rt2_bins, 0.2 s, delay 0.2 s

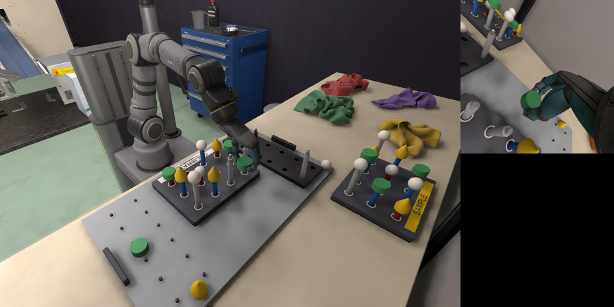R 507 36 144, 0 0 -100, 100 0 0, 33, tips 13 15 105, 20 61 106, 5 61 106. Base. Camera 799 -297 514, -57 55 -61, 70 71 -1

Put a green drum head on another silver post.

0 110 130 133 128 128 128 197 128 128 128 128 128 128 128 128 128 128 128 128
